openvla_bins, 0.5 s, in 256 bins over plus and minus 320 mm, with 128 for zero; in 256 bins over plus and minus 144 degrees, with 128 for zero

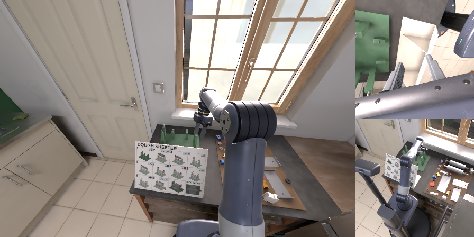R 122 88 673, -12 93 35, 39 37 -84, 47. Base. Camera 798, 0 -79 -61

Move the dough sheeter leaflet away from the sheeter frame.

76 137 128 119 148 131 108 128 128 128
